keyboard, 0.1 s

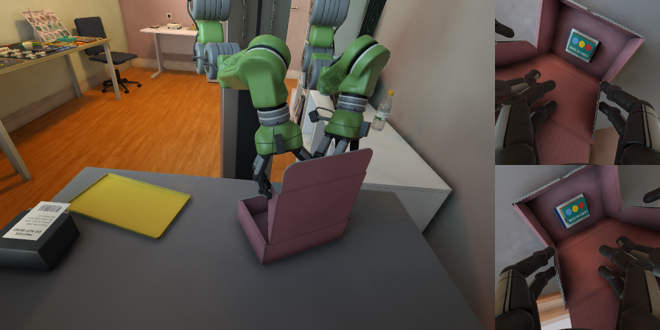R 107 340 418, 28 95 -14, 96 -28 0, 66, tips 18 -41 146, 18 41 147, -18 42 146, -18 -42 147. L 219 338 463, -11 95 -30, 68 29 68, 66, tips 19 41 147, 18 -41 147, -18 -41 147, -18 42 146. Base. Camera 541, 3 57 82, 100 -6 0

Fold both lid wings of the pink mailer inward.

-
